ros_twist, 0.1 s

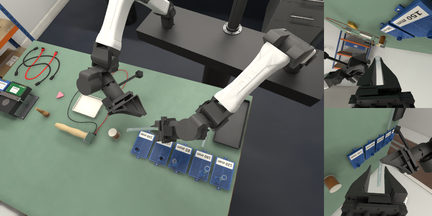R 557 -114 130, 35 78 -52, -13 59 80, 37. L 581 -50 109, 35 -87 -33, 80 47 -38, 13. Camera 711 137 731, -31 -30 -90, -51 85 -10

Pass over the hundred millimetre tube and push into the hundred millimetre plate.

right_twist: {linear: {x: 0.011, y: 0.006, z: 0.002}, angular: {x: -0.01, y: -0.15, z: 0.01}}
right_gripper: {position: 0.037}
left_twist: {linear: {x: 0.009, y: -0.035, z: 0.037}, angular: {x: -0.17, y: -0.13, z: -0.22}}
left_gripper: {position: 0.003}
